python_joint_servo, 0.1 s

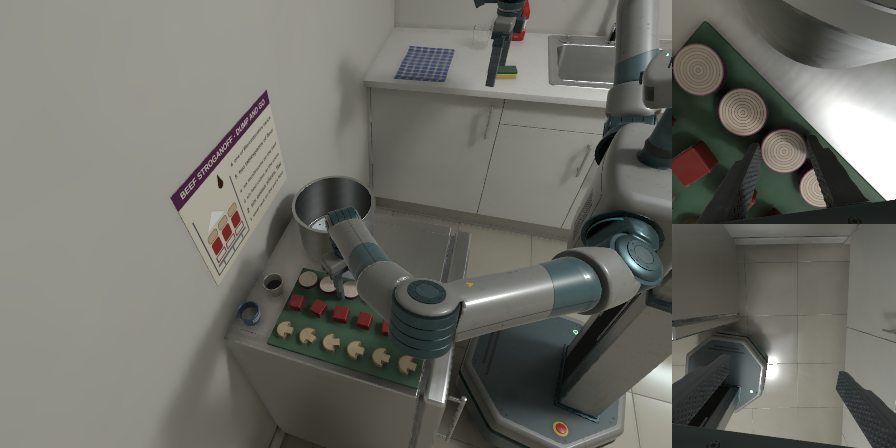R joints -15 131 39 109 -47 92 -140, 450 -354 343, 0 0 -100, 0 -100 0, 128. L joints 112 50 -123 100 -79 73 17, 609 348 26, 0 0 -100, -46 -89 0, 55. Torso joints 622. Base. Camera 283 869 939, 38 -57 -73, -88 -48 -9
right.servo_j([-0.265, 2.284, 0.688, 1.898, -0.820, 1.613, -2.449])
right.gripper.move(0.128)
left.servo_j([1.952, 0.872, -2.140, 1.743, -1.371, 1.270, 0.294])
left.gripper.move(0.055)
torso.move(0.622)
base.move(0.000, 0.000, 0.000)

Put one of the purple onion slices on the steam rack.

left.servo_j([1.952, 0.872, -2.140, 1.743, -1.370, 1.271, 0.293])
left.gripper.move(0.052)
